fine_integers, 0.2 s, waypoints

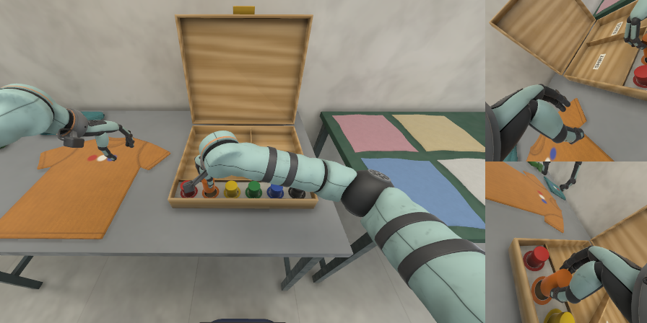R 507 106 94, 1 3 -100, 86 51 3, 30, tips 12 15 105, 19 57 105, 3 58 105. L 554 341 161, 0 0 -100, -93 36 0, 44, tips 13 -11 105, 18 -68 105, 4 -68 105. Base. Head 0 35. Camera 184 2 506, 69 0 -73, 0 -100 0
50667,10645,9373,-15453,-27258,-548,3025,1204,1451,10469,1858,5669,10492,336,5803,10512,55419,34066,16145,17757,-25872,33,4440,1304,-1068,10457,1827,-6769,10536,379,-6766,10547,0,0,0,6,6121

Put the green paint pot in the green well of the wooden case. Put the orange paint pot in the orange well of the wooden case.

50632,10546,8947,-15454,-27258,-544,1525,1346,3189,10104,1768,4675,10197,347,5141,10243,55417,34071,16150,17757,-25874,33,4442,1299,-1029,10456,1819,-6716,10539,384,-6716,10543,2,-3,0,31,6122
